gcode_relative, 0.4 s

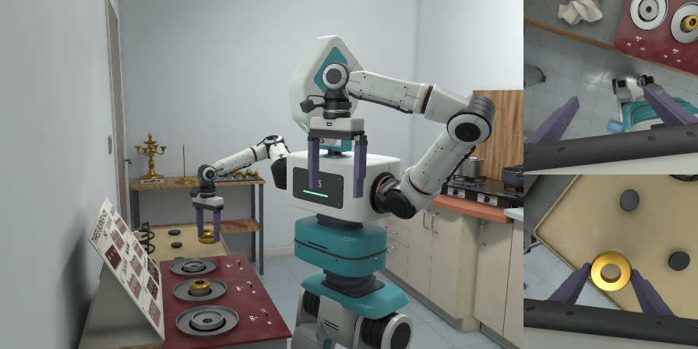R 158 -581 75, 0 -1 -100, 21 -98 1, 80. L 286 200 415, 0 1 -100, 0 -100 -1, 128. Base. Camera 1086 923 638, -61 -77 -18, -78 62 -1

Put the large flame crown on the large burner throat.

T1 G91 G1 X49.6 Y78.6 Z20.9 A0.0 B0.0 C0.0 S75.1
